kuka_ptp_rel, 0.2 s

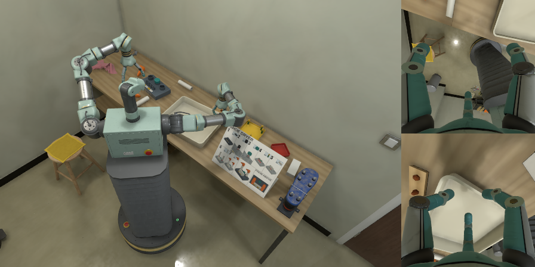R joints 44 81 -47 94 -133 107 15, 395 -562 141, 0 -3 -100, -79 62 -2, 59, tips 0 -38 146, 33 19 146, -32 19 146. L joints 117 15 -92 77 -110 126 -71, 513 50 425, 0 0 -100, 0 -100 0, 142, tips 0 82 147, 71 -41 147, -71 -41 147. Torso joints 411. Base. Camera -894 -193 1429, 65 -11 -75, -12 -99 5

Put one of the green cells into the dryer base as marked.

R: PTP_REL {A1 0.44, A2 -0.11, A3 -0.05, A4 1.06, A5 -0.73, A6 0.89, A7 0.68}
R: GRIP(59.5)
L: PTP_REL {A1 -0.10, A2 0.98, A3 0.06, A4 0.59, A5 0.05, A6 -0.15, A7 -0.23}
SET_base({forward 2.2, left -16.8, turn_left -3.22})
